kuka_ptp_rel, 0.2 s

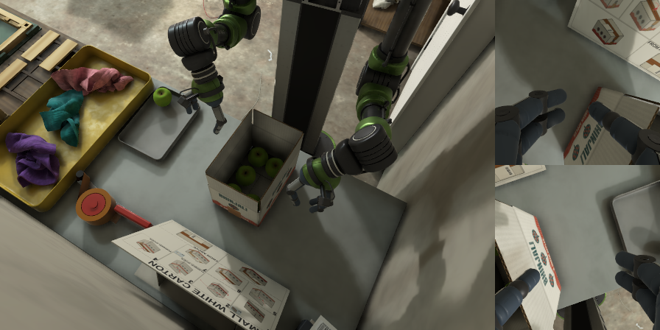R joints 1 -12 142 -150 103 -59, 390 -193 265, 15 -14 -98, -39 -92 7, 79, tips 0 -49 145, 12 48 147, -12 47 147. L joints 0 2 120 43 -93 111, 521 137 251, 29 -8 -95, 21 -97 14, 23, tips 0 21 145, 12 -20 147, -12 -20 147. Torso joints 754. Base. Camera 838 112 1062, -40 -16 -90, -36 93 -1

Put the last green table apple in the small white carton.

R: PTP_REL {A1 11.86, A2 -2.73, A3 -1.34, A4 1.17, A5 -2.56, A6 3.47}
R: GRIP(79.6)
L: GRIP(23.4)
